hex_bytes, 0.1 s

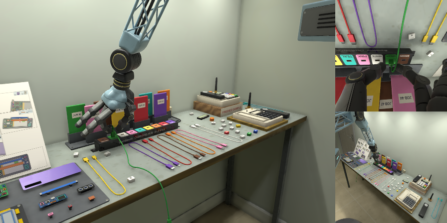R -210 336 892, -25 95 18, -77 -9 -63, 23, tips 0 -26 175, 30 126 155, 0 20 178, -30 126 155. Base. Camera 1231, 0 29 96, 100 0 0

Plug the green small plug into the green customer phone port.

800800800800800800D1A800800800800800800800800800800800800800800800
